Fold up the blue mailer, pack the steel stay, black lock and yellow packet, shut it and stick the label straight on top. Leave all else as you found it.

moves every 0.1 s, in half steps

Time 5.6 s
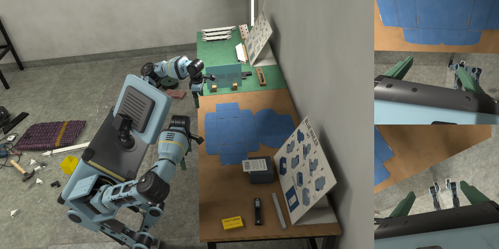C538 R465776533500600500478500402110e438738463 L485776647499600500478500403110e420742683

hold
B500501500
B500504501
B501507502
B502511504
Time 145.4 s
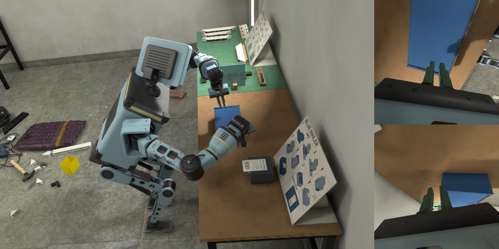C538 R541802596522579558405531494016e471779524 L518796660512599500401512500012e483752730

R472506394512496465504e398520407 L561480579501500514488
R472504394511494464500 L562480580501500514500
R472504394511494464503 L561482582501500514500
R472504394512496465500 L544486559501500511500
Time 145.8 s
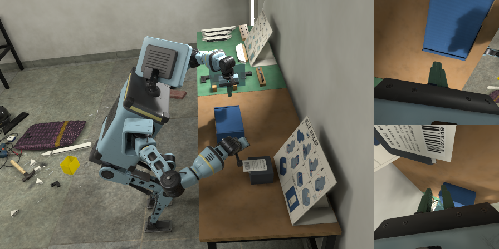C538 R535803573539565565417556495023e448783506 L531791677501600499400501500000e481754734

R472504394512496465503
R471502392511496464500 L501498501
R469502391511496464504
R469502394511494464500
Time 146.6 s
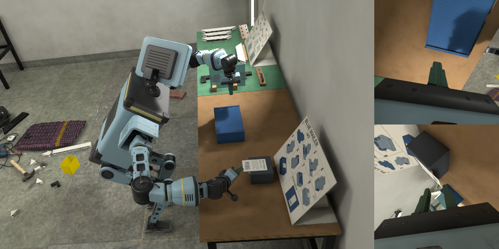C538 R525803537557534575447585502030e417778496 L532791678500600500400500500000e481754734

hold
hold
hold
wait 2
R500500503
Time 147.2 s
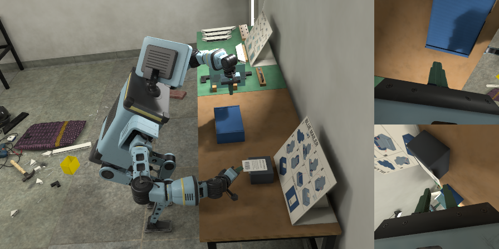C538 R525803538557534575447585501030e417777496 L532791678500600500400500500000e481754734

hold
hold
R517508523500498500500
R531518544
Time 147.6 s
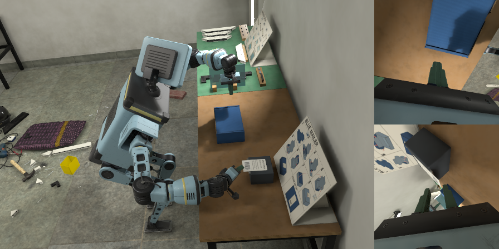C538 R527805541556534575447585501030e419779496 L532791678500600500400500500000e481754734

R532518545
R524512533
R517510526
R515510522500500500484
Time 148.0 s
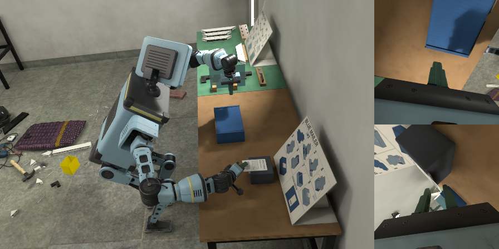C538 R532807548556534575447585501029e425783497 L532791678500600500400500500000e481754734

R512502514
R507492504500500500478
R508486500e507496501
R509494502e507494501
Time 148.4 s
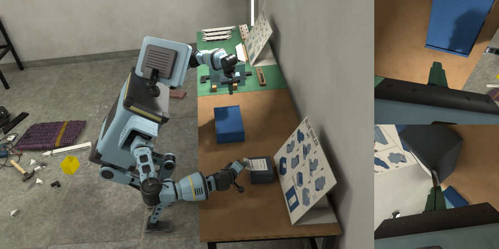C538 R533805549556534575448585501000e426784497 L532791678500600500400500500000e481754734

hold
hold
hold
R501504501
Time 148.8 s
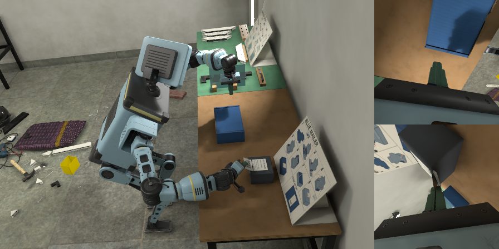C538 R534805549556534575448585501000e427783497 L532791678500600500400500500000e481754734

R501492501
R501474501
R499454501
R493444502 L500500500
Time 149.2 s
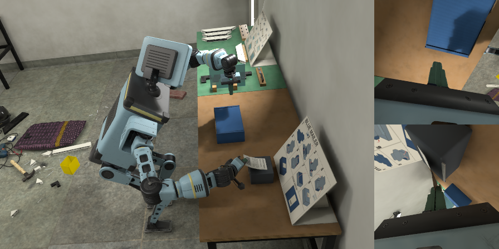C538 R534798550556534575447585501000e427782497 L532791678500600500400500500000e481754734

R480428504500500506500
R477422514501498511500
R517446532501498525500
R558482552502496534500
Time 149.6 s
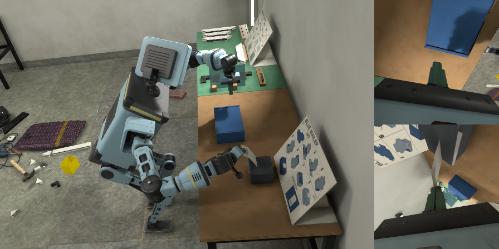C538 R534785554550541576436577500000e429780498 L532791678500600500400500500000e481754734

R551500578501498525500
R512502597500500508500e540500515
R480496606500500497500e510494504
R468496606500500492500e506496503
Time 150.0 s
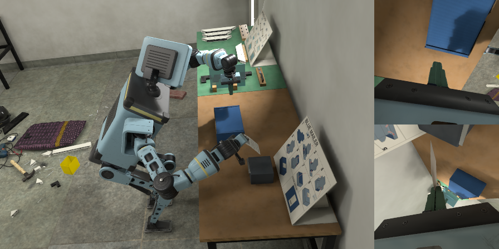C538 R536785575547544576432573500000e442782502 L532791678500600500400500500000e482754734

R467498608501500490500e506500503
R467498608501500490500e517500508
R466498609501500490500e525498512
R466496606501498490500
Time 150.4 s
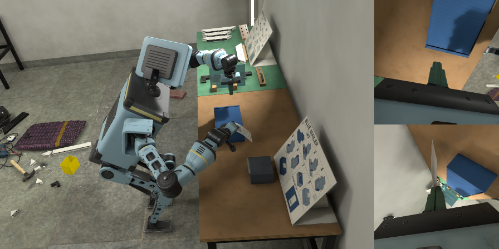C538 R528785598550540576437578500000e445782504 L532791678500600500400500500000e482754734

R466496606500498492500
R467498608500500492500
R467498608501500490500
R466498606501500490500
